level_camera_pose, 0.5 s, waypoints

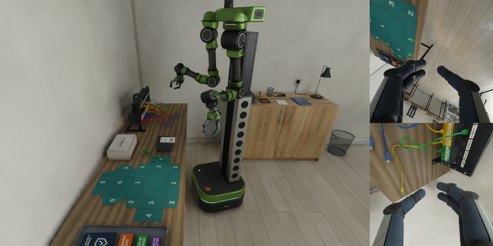R -121 626 1980, -55 74 38, -81 -59 -1, 22, tips 0 -20 146, 12 19 147, -12 19 147. L 154 656 1102, -24 88 -41, 93 33 16, 22, tips 0 20 146, 12 -19 147, -12 -19 147. Base. Camera 1706, 0 46 89, 100 1 0
R470656745445574538419441499022t500500500i500500500m500500500 L538664526476588459593533516022t500500500i500500500m500500500 B500500500

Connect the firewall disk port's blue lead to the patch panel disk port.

R475705745489598515405486527022
